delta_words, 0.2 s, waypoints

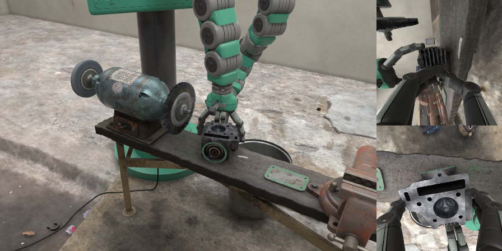R 101 548 824, 2 100 -1, -91 2 41, 121, tips 0 -71 146, 12 66 147, -12 69 147. L 112 578 917, -25 26 -93, 22 95 20, 0, tips 0 8 145, 12 1 143, -12 -9 145. Camera 1059, 0 53 85, 100 0 0

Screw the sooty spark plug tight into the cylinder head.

R up 1 tipaway 0 close 15t500528505i500478503m500478504 L right 2 down 2 tipnear 7 cw 8 tipright 27 open 1t500483491i500505497m500513494
